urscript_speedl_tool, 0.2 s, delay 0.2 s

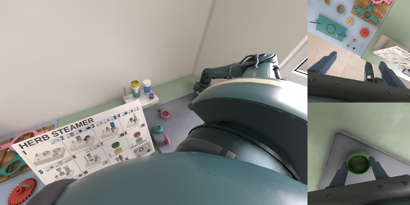R 343 540 580, -1 100 0, 90 1 -43, 55. L -547 143 -32, 0 100 0, 73 0 68, 110. Base. Head -43 46. Camera 578, 0 72 70, 100 0 0

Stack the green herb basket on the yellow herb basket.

speedl(in_tool([-0.077, -0.191, -0.094, 0.00, 0.00, 0.00]), a=5) # right
rq_move(137) # right
speedl(in_tool([0.000, 0.000, 0.000, 0.00, 0.00, 0.00]), a=5) # left
rq_move(0) # left
set_base([0.000, 0.000, 0.00])
set_head([0.00, 0.00])
